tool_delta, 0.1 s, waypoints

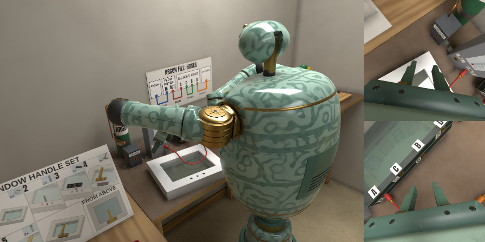R 120 626 1268, -1 86 51, 100 0 2, 38. L -176 607 1011, -48 87 14, 26 -1 96, 38. Base. Camera 749, -4 43 90, 100 9 0

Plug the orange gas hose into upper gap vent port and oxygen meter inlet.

R514544500486501522500 L508493504511500481500 B500500500
